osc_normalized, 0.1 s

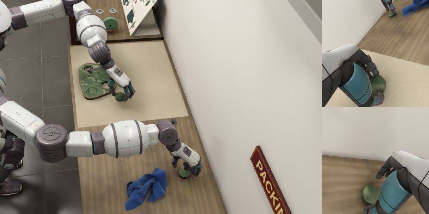R 953 -656 43, 0 -1 -100, 80 -60 1, 54, tips 21 7 153, 21 109 155, 9 54 93. L 733 -196 71, 2 -2 -100, -81 59 -3, 45, tips 21 -24 153, 30 -89 154, 5 -89 154. Base. Camera 489 -1455 1456, 23 62 -75, 97 -24 10

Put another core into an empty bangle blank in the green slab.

[0.000, 0.000, 0.000, 0.000, 0.000, 0.000, 0.10, 0.000, 0.000, 0.000, 0.000, 0.000, 0.000, 0.000, 0.000, 0.000, -0.043, 0.123, -0.002, 0.000, 0.000, 0.000, 0.49, 0.000, 0.000, 0.000, 0.000, 0.000, 0.000, 0.000, 0.000, 0.000, 0.000, 0.000, 0.000]
